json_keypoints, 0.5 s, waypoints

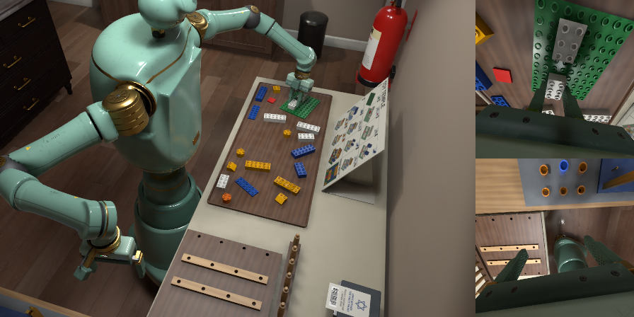R 158 -562 225, 0 0 -100, -99 -17 0, 110. L 433 479 40, -8 -25 -96, 94 -34 1, 31. Base. Camera 546 -927 1091, -18 68 -72, 96 28 2
{"right": {"points": [157.2, -562.1, 345.3, 221.7, -551.0, 225.5, 93.6, -573.4, 225.1]}, "left": {"points": [443.1, 509.1, 156.2, 457.1, 470.5, 40.6, 409.4, 487.8, 40.2]}, "base": [0.0, 0.0, 0.000]}

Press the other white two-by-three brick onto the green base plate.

{"right": {"points": [157.3, -562.3, 345.2, 221.7, -551.2, 225.4, 93.7, -573.6, 225.0]}, "left": {"points": [443.1, 509.5, 149.2, 442.5, 475.6, 33.6, 423.7, 482.5, 33.4]}}
